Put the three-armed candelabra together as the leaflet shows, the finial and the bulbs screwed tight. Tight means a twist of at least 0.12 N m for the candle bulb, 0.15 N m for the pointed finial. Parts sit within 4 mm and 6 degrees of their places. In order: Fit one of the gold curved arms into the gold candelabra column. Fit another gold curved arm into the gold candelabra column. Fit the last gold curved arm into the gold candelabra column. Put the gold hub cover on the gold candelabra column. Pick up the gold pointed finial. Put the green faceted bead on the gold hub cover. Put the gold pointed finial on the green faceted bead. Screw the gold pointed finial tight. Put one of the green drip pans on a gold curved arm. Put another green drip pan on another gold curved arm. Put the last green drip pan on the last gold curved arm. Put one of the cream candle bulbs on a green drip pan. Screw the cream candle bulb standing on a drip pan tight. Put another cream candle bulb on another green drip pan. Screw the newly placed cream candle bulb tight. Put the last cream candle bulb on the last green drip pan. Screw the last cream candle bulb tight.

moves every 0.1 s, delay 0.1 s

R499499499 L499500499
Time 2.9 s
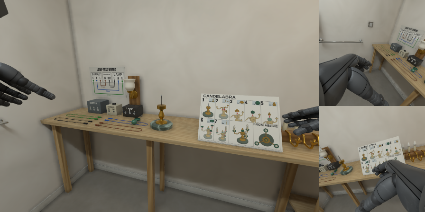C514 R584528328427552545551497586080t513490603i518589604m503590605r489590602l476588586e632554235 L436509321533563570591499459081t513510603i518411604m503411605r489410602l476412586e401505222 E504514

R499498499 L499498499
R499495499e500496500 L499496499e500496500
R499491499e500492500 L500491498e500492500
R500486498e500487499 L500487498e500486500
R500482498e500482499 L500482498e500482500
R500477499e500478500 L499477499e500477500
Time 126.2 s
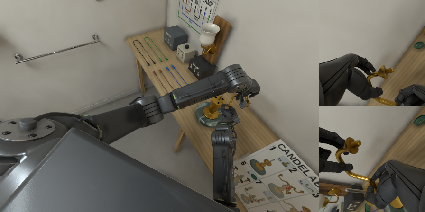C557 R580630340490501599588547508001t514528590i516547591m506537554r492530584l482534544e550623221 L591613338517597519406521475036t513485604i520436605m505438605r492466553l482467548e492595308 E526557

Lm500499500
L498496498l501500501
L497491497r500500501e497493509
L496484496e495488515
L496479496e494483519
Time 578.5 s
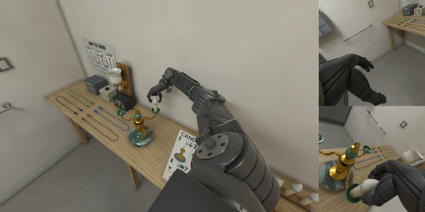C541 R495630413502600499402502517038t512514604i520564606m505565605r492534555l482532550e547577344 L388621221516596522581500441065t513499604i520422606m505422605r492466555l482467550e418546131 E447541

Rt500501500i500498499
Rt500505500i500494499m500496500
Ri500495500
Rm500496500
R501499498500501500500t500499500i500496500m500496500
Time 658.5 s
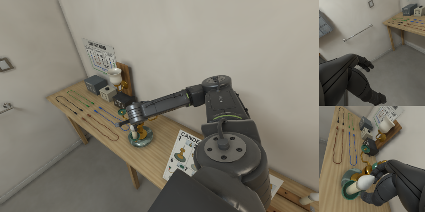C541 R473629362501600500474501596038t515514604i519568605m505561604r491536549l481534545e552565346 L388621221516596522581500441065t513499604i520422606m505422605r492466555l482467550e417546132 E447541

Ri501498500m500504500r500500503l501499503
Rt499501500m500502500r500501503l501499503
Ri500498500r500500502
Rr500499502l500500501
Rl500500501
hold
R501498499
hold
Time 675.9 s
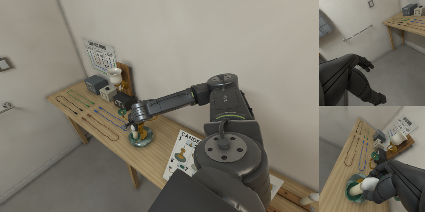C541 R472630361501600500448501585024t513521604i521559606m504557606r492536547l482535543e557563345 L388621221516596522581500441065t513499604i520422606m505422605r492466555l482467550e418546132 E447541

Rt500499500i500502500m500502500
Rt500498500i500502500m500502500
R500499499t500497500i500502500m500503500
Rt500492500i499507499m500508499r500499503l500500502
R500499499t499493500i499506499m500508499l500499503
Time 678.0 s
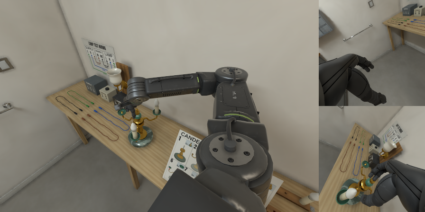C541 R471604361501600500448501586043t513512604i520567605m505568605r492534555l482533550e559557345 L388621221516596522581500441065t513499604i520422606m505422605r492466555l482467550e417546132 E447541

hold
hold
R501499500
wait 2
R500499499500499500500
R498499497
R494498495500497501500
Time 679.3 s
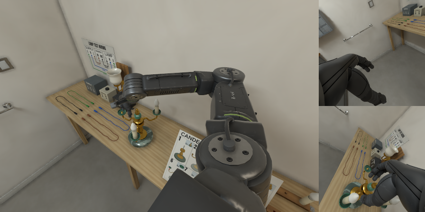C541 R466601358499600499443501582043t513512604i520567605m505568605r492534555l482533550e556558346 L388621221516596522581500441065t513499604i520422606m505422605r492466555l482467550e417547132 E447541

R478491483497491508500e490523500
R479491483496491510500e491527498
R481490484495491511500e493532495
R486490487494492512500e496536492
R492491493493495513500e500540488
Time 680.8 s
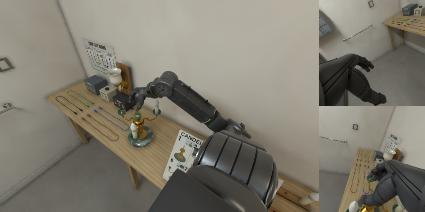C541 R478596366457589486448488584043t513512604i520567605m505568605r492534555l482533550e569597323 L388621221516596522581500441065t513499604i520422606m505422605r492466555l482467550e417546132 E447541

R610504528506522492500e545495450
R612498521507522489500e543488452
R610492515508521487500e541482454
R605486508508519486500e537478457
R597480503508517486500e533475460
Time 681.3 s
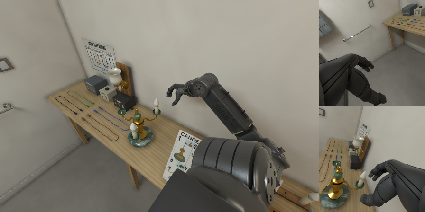C541 R516599378462592504471484595043t513512604i520567605m505568605r492534555l482533550e586596303 L388621221516596522581500441065t513499604i520422606m505422605r492466555l482467550e417547132 E447541

R587476498508515486500e528474464
R574474496508513486500e523475469
R561474494507511487500e519477475
R548477494505508489500e514481481
R535481495504506491500e510485486
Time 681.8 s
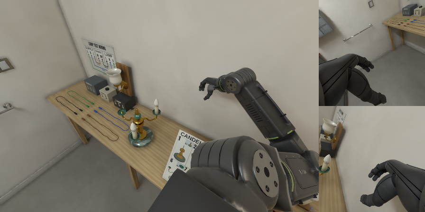C541 R553591380482596521489477597043t513512604i520567605m505568605r492534555l482533550e598587288 L388621221516596522581500441065t513499604i520422606m505422605r492466555l482467550e417547132 E447541

R522487497e506490491
R512493498e503494495
hold
hold
hold
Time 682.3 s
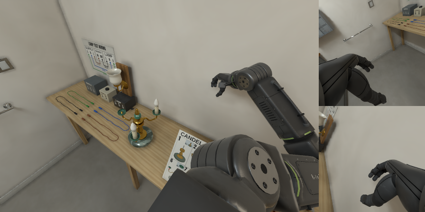C541 R566585378492596526493474596043t513512604i520567605m505568605r492534555l482533550e600583284 L388621221516596522581500441065t513499604i520422606m505422605r492466555l482467550e417547132 E447541

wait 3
R499500500
hold
hold
R500500500
hold
hold
R506503495501503500500
R513507490501505502500
R523513483502508503500
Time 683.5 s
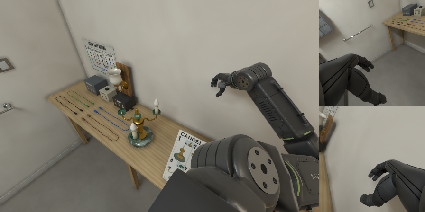C541 R566585378493596526493473596043t513512604i520567605m505568605r492534555l482533550e600583284 L388621221516596522581500441065t513499604i520422606m505422605r492466555l482467550e417547132 E447541

R532518477503510505500e488527463
R541523470504513507500e479537455
R547528465504516508500e473539448
R553532461504518509500
R556534459504519509500
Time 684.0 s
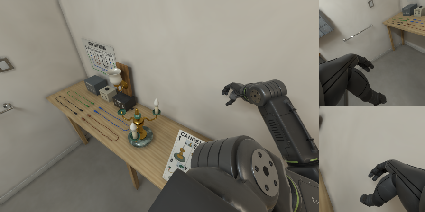C541 R579592369490594532510469595043t513512604i520567605m505568605r492534555l482533550e595594269 L388621221516596522581500441065t513499604i520422606m505422605r492466555l482467550e417547132 E447541

R557535458503519508500
R558536458502519506500
R558536459500519504500
R559537459499519502500e476509470
R559536460497519500500e472519486
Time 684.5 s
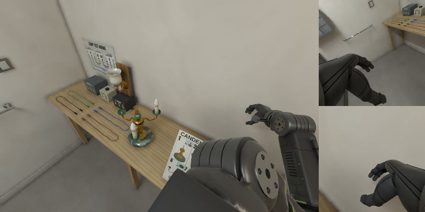C541 R602606353489592539537468587043t513512604i520567605m505568605r492534555l482533550e583602249 L388621222516596522581500441065t513499604i520422606m505422605r492466555l482467550e417547132 E447541

R559537461495519498500e466531504
R558537462494518497500e464538520
R556538463492518497500e466536529
R554537463492518497500e478524524
R552536464491518498500e490511515
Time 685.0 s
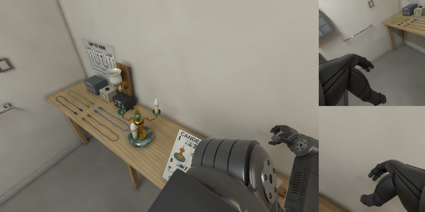C541 R624619339499593536556471577043t513512604i520567605m505568605r492534555l482533550e571612250 L388621222516596522581500441065t513499604i520422606m505422605r492466555l482467550e417547132 E447541

R550534464491517499500e501502507
R549532464491516500500e507497504
R547529465491516501500
R544528466490516502500
R541526467490515503500
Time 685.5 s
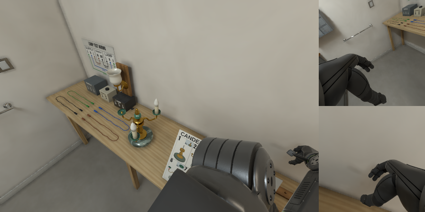C541 R647634323507597524574479564043t513512604i520567605m505568605r492534555l482533550e570614253 L388621222516596522581500441065t513499604i520422606m505422605r492466555l482467550e417547132 E447541

R539525468491515504500
R538524469491514504500
R538524469491514504500
R536522471491513504500
R533520473492512504500
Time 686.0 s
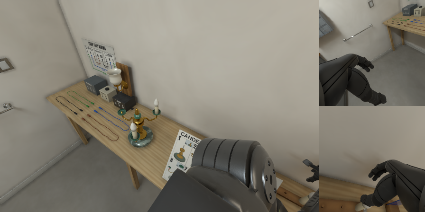C541 R663645309504599510586491550043t513512604i520567605m505568605r492534555l482533550e577610256 L388621222516596522581500441065t513499604i520422606m505422605r492466555l482467550e417547132 E447541

R527516479493510503500
R521512484494508502500
R513507492
hold
R502500500499501500500
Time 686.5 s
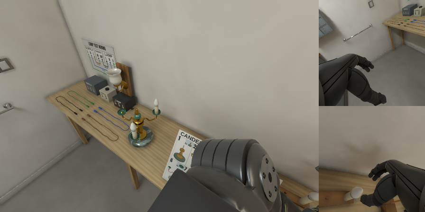C541 R673652299500600501592500538043t513512604i520567605m505568605r492534555l482533550e584605259 L388621222516596522581500441065t513499604i520422606m505422605r492466555l482467550e417547132 E447541

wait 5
R500500501
hold
R500500501
hold
hold
R500506501
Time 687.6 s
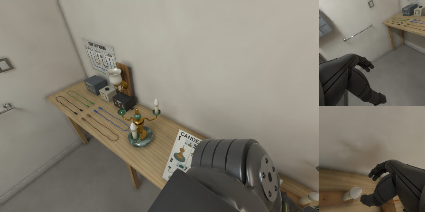C541 R674652299500600500593500537043t513512604i520567605m505568605r492534555l482533550e584605260 L388621222516596522581500441065t513499604i520422606m505422605r492466555l482467550e417547132 E447541

R500513501
R500521501
R501525501
R501527501
R500527501
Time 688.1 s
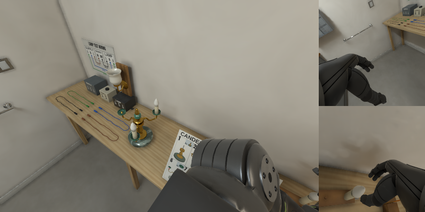C541 R674658300500600500593500537043t513512604i520567605m505568605r492534555l482533550e584605262 L388621222516596522581500441065t513499604i520422606m505422605r492466555l482467550e417547132 E447541

R499525500500500500500
R499522501
R499518501
R500514500
R500509500
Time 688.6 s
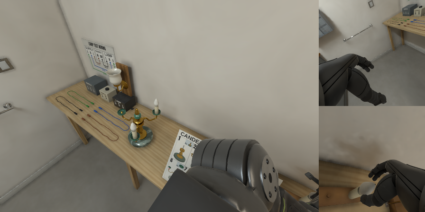C541 R674668300500600500593500537043t513512604i520567605m505568605r492534555l482533550e585605266 L388621222516596522581500441065t513499604i520422606m505422605r492466555l482467550e417547132 E447541

hold
hold
hold
hold
Rt500505500i500495500m500495500
hold
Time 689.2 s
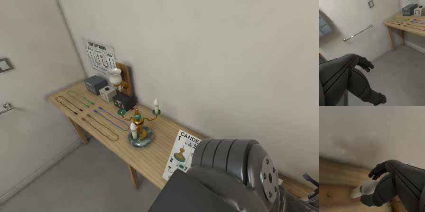C541 R674670300500600500593500537042t513512604i520567605m505567605r492534555l482533550e586605267 L388621222516596522581500441065t513499604i520422606m505422605r492466555l482467550e417547132 E447541

Rt500505500i500495500
Rt500504500i500496500m500496500
Rt500504500i500496500m500496500
Rt500504500i500496500m500496500
Rt500504500i500496500m500496500
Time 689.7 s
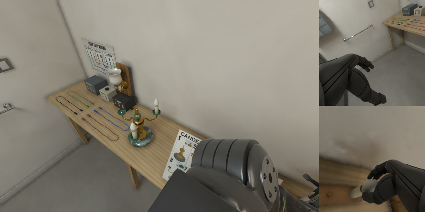C541 R674670300500600500593500537028t513519605i520559605m505560605r492534555l482533550e586605267 L388621222516596522581500441065t513499604i520422606m505422605r492466555l482467550e417547132 E447541

Rt500499500i500496500m500501500
Rt500501500i499500500m500499500
Rt500508498i499499499m500497499r500500499
Rt501514497i499497499m500494498r500500497l501500498
Rt501512497
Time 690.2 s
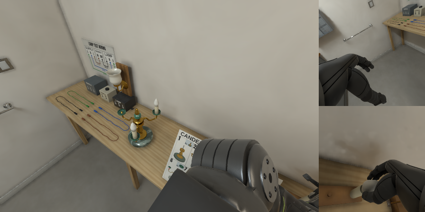C541 R674670300500600500593500537027t513519605i520558605m505559605r492534555l482533550e586605267 L388621222516596522581500441065t513499604i520422606m505422605r492466555l482467550e417547132 E447541

R500497501i499495500
R500491501i499495499r500500498l501500498
R500484500r500500498e497503495
R500479500r500500498l500500498
R499477500t500511498i500495499r500500498l500500498
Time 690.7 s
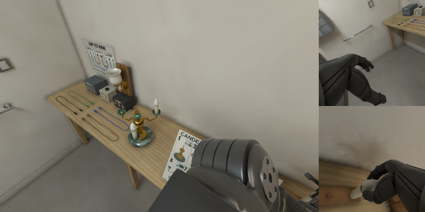C541 R674667300500600500593500537024t513521604i520557605m506559605r492534551l483533546e585605266 L388621222516596522581500441065t513499604i520422606m505422605r492466555l482467550e417547132 E447541

R499475500m499494499r500500498
R499473500m499494498r500500498l500500498
R500469501t501513497i499494499m500492498
R500470500i499493499r499501498l500501499
R500473500t501514497l500501499
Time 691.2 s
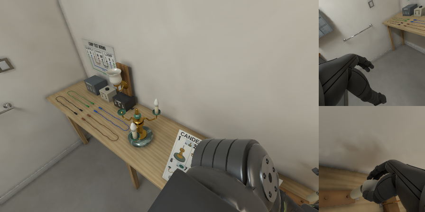C541 R674656300500600500593500537024t513521604i520557605m505559605r492534549l482533544e584605262 L388621222516596522581500441065t513499604i520422606m505422605r492466555l482467550e417547132 E447541

R500481500t501514496i499493498
R500489501r500501499l500501499
R499495501t501515496m499492497
Rr500501499
Rr500501500
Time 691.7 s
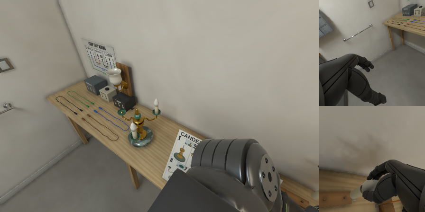C541 R674650300500600500593500537024t513521604i520556605m505558605r492535547l482535543e585604260 L388621222516596522581500441065t513499604i520422606m505422605r492466555l482467550e417547132 E447541

hold
R499499501
R493497504501497499500
R486493507501494498500
R474489513501490496500
R464484518501486495500
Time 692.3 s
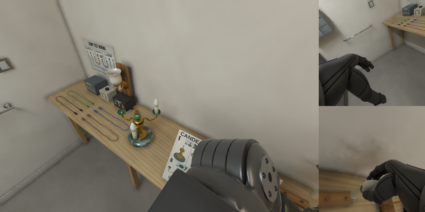C541 R671649301501600501591498541023t513521604i520556605m505558605r492536547l482535543e583605259 L388621222516596522581500441065t513499604i520422606m505422605r492466555l482467550e417547132 E447541

R454479523502482494500e471517481
R447476526503479493500
R442474529503477492500e466519485
R439474530503476491500e462523496
R439473531503476491500e459527509
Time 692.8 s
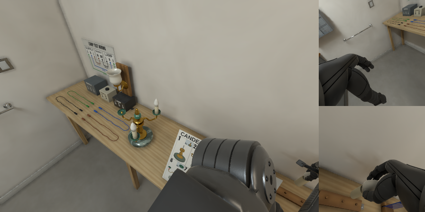C541 R652640310511599505577488563023t513521604i520556605m505558605r492536547l482535543e573612251 L388621222516596522581500441065t513499604i520422606m505422605r492466555l482467550e417547132 E447541

R439473531503476491500e457528520
R440473531503475492500e458526528
R440473530502475492500e460523534
R443473530502475493500e465519536
R445472531502476494500e472514532
